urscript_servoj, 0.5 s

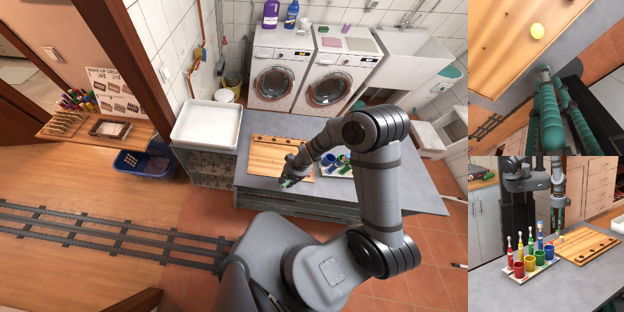R joints 32 -82 45 124 -2 12 21, 389 152 61, 0 0 -100, 43 -90 0, 36. Torso joints 822. Base. Camera -5 207 839, 41 29 -87, 57 -82 0
servoj([0.5548, -1.4294, 0.7827, 2.1729, -0.0431, 0.2123, 0.3675])
rq_move(183)
set_torso([0.822])
set_base([0.000, 0.000, 0.0000])

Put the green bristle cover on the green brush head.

servoj([0.5613, -1.4393, 0.8848, 2.1438, -0.0124, 0.1276, 0.3831])
set_base([0.000, 0.000, -0.0004])
